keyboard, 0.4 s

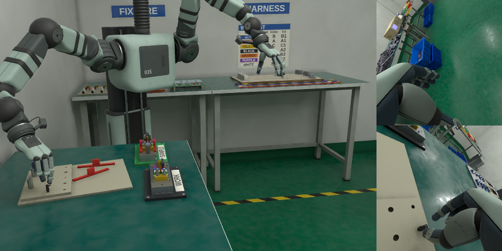R -374 365 814, 7 100 -4, 79 -8 -61, 8, tips 12 25 105, 13 53 106, 6 37 62, -8 34 55. L 310 180 1356, 0 100 0, -66 0 75, 81, tips 13 10 103, 18 -89 104, 3 -89 105, -11 -90 102. Base. Camera 416, -1 27 96, 100 3 0

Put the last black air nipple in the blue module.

R> f2 s1 x1
